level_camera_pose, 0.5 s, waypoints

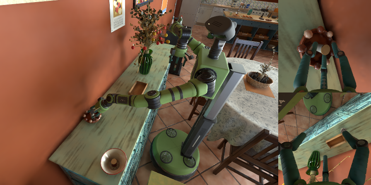R 299 487 873, 0 100 0, -34 0 -94, 102. L -284 786 652, -68 73 4, -73 -68 7, 45. Camera 830, 5 65 76, 100 -7 0
R575622468500600500466500406102 L429696413432573504427432507045

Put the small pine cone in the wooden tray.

L448679421438578503422438503096
